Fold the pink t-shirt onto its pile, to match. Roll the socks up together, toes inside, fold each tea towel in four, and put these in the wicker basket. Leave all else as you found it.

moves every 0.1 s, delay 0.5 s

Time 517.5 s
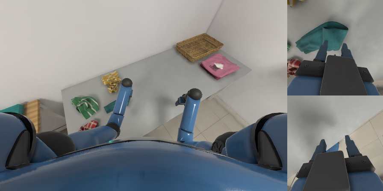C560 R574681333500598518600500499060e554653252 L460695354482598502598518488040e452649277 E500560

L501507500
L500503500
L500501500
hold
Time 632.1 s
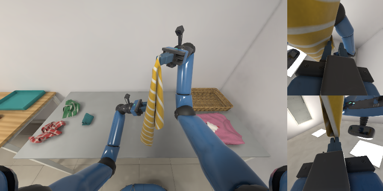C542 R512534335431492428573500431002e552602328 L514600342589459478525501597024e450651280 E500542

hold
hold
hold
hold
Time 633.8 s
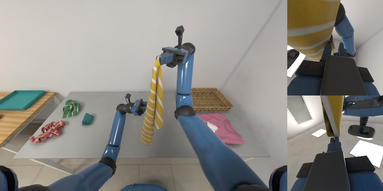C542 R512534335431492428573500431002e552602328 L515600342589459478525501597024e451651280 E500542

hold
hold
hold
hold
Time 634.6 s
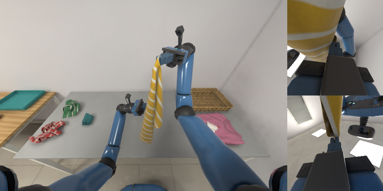C542 R512534335431492428573500431002e552602328 L515600342589459478525501597002e451651280 E500542

R501500500500501500500 L497499501
R503500501500502500500 L493497502501499502500
R504502503500504499500 L488496503501498503500
R505503504501506499500 L485494504501498504500
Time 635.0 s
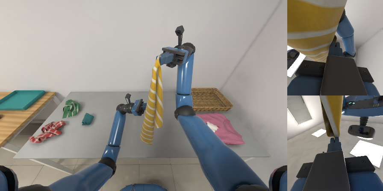C542 R512534335431492428573500431002e552602328 L515600342589459478525501597002e451651280 E500542

R507504506502507498500 L481492506501498505500
R508504507502508498500 L478490507502498506500
R509505507502509498500 L477490507502498507500
R509506508501509498500 L478489507501497507500
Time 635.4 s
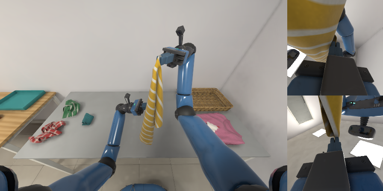C542 R512534335430492429571499430002e554602327 L513599342589461478524500597002e449651281 E500542

R508506508501509498500 L478487507501497506500
R508506508502509497500 L478487507502497506500
R508507509502509497500 L479486507502497507500
R508507510502509498500 L480486508501497507500
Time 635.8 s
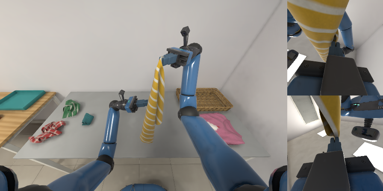C542 R516536338422496438562500422002e559603327 L504596345593469480521500598002e446649285 E500542

R508508510502510497500 L481485508501496508500
R508508510501511497500 L481484508501495508500
R508509510501511497500 L482483507500494509500
R508509511501511496500 L482482507500494509500
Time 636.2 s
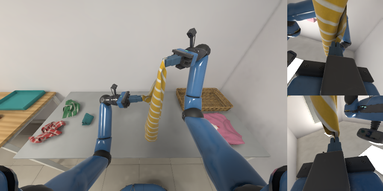C542 R519539342414500449551499414002e564605326 L495591348596479484516500599002e441645291 E500542

R507509511501511496500 L482482508500494509500
R507510511501511497500 L483482508500493509500
R507511511501510497500 L485481507500493509500
R507511512500510496500 L485480507499494509500
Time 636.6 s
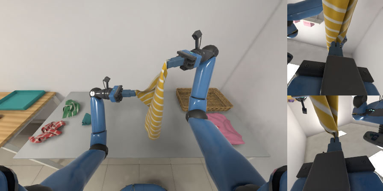C542 R523543346407505463537499407002e569607324 L486584352599491490510500600002e436640298 E500542

R507511512500510496500 L486479507499494509500
R507511511501510497500 L486479507500494509500
R507511512501510497500 L486479507500494509500
R507511512501510497500 L487478506500494508500
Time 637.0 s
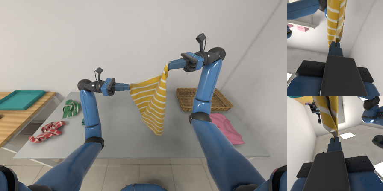C542 R526548351403510479521499402002e573609322 L478576356600505500500501600002e430633306 E500542

R506510510501509497500 L489480505500495507500
R505508508500507497500 L491484505500496506500
R504506506500505498500 L494488503500497504500
R502504504500504499500 L496491502500497503500
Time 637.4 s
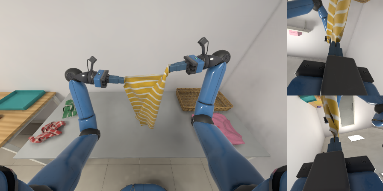C542 R529553357401516494506499400002e575612320 L472567359598519509491501600002e425622314 E500542

R501502502
hold
hold
hold
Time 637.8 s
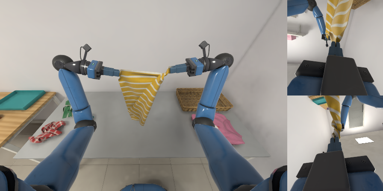C542 R532557361402520506494500400002e576614318 L467559362594529516483500599002e422614319 E500542

hold
hold
hold
hold
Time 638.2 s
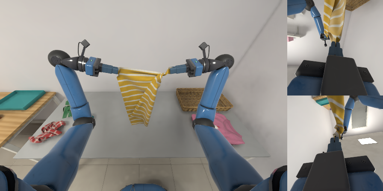C542 R532558362402520508492500400002e576614318 L467558362593531517482500598002e422612320 E500542

hold
hold
hold
hold
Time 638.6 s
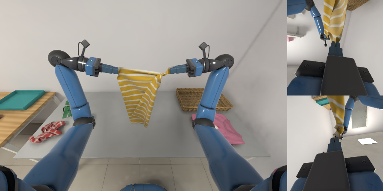C542 R532558362402520508492500400002e576614318 L467558362594531517482500598002e422612320 E500542

hold
hold
hold
hold
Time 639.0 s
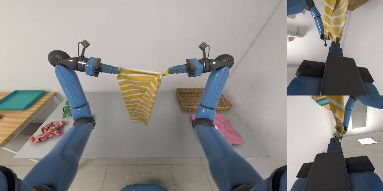C542 R532558362402520508492500400002e576614318 L467558362594531517482500598002e422612320 E500542

hold
hold
hold
hold
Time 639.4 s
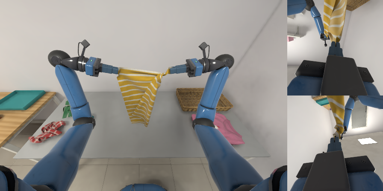C542 R532558362402520508492500400002e576614318 L467558362594531517482500598002e422612320 E500542

hold
hold
R500500500508499499500
R500500500517497498500
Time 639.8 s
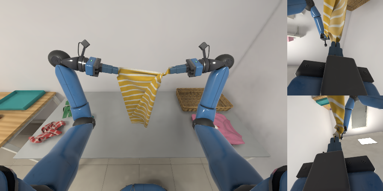C542 R532558362402520508492500400002e576614318 L467558362594531517482500598002e422612320 E500542

R501500500527494498500
R501499499536492497500
R501499499543491496500
R500500500548491496500
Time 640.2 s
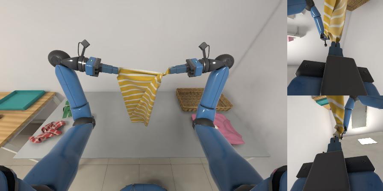C542 R532558362402520508492501400002e576614318 L467558362594531517482500598002e422612320 E500542

R500500500549490496500
R500499499549490496500
R500499499550490496500
R500500500550490496500
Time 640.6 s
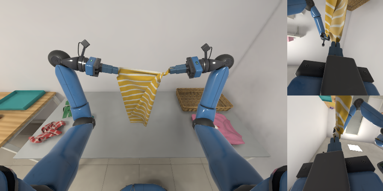C542 R532558362402521508502546411002e577614318 L467558362594531517482500598002e422612320 E500542

R500500500549489496500
R500500500549489496500
R500499499549490496500
R500499499549490496500
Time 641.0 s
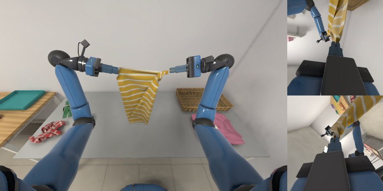C542 R532558362403520509518595476002e577614318 L467558362594531517482500598002e422612320 E500542

R501499499549490496500
R500500500546491497500
R500500500529494498500
R500500499510498499500
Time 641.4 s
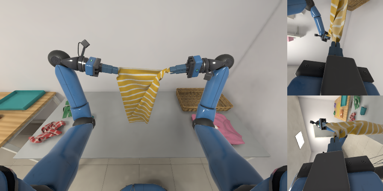C542 R532558362402520508522588541002e576614318 L467558362594531517482500598002e422612320 E500542

R500499499502500500500
hold
hold
hold
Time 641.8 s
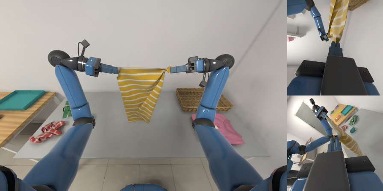C542 R532558362402520509516540590002e576614318 L467558362594531517482500598002e422612320 E500542

R500499500521495498500
R500499500542491496500
R500500500549490496500
R500500499549490496500
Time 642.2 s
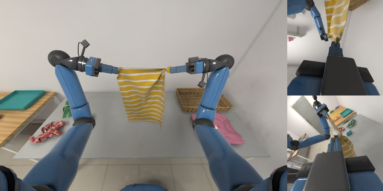C542 R532558362402520509516537592002e577614317 L467558362594531517482500598002e422612320 E500542

R500499499549490496500
R500499499549490496500
R500500500549490496500
R500500500549490496500
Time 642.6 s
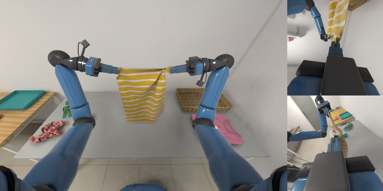C542 R532558362402520508508497600002e577614318 L467558362594531517482500598002e422612320 E500542

R500500500549490497500
R500499499549490497500
R500499499548490496500
R500499499546491496500
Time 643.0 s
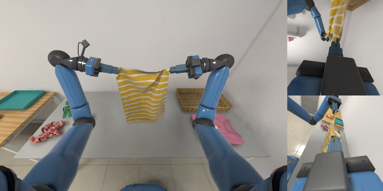C542 R532558362402520508491430571002e577614318 L467558362594531517482500598002e422612320 E500542

R500500500541492497500
R500500500536492497500
R500500500530493498500
R500499499525495498500
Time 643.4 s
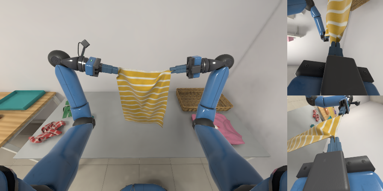C542 R532558362402520508479402494002e577614318 L467558362594531517482500598002e422612320 E500542

R500499499518497499500
R500499499511498499500
R500500500505499500500
hold
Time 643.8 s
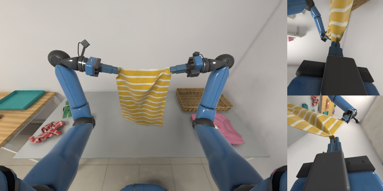C542 R532558362402520508479422442002e576614318 L467558362594531517482500598002e422612320 E500542

hold
hold
hold
hold
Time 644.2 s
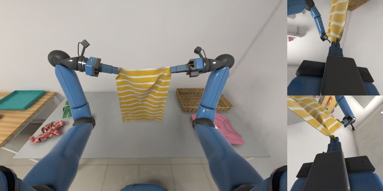C542 R532558362402520508480434427002e577614318 L467558362594531517482500598002e422612320 E500542

hold
hold
hold
hold
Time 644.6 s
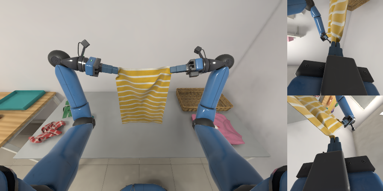C542 R532558362402520508480434427002e576614318 L467558362594531517482500598002e422612320 E500542

hold
hold
hold
hold
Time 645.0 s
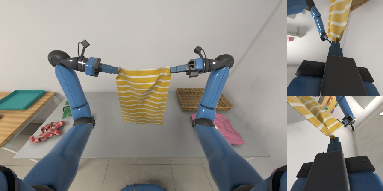C542 R532558362402520508480434427002e576614318 L467558362594531517482500598002e422612320 E500542

hold
hold
hold
hold
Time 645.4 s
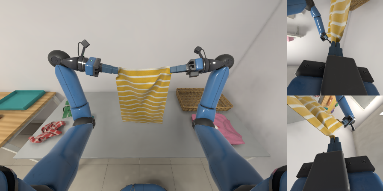C542 R532558362402520508480434427002e576614318 L467558362594531517482500598002e422612320 E500542

hold
hold
hold
hold
